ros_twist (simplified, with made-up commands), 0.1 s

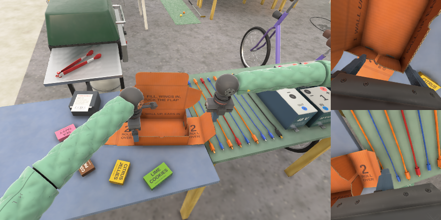R 662 -290 79, 0 0 -100, -53 -85 0, 0. L 818 41 73, 11 -6 -99, -89 43 -13, 106. Base. Camera 351 241 759, 53 -41 -75, -57 -82 5

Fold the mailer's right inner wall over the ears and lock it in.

right_twist: {linear: {x: 0.052, y: 0.072, z: -0.067}, angular: {x: 0.42, y: -0.22, z: 0.01}}
right_gripper: {position: 0.000}
left_twist: {linear: {x: 0.003, y: 0.004, z: -0.003}, angular: {x: 0.00, y: 0.00, z: 0.00}}
left_gripper: {position: 0.106}
cmd_vel: {linear: {x: 0.000, y: 0.000}, angular: {z: 0.00}}
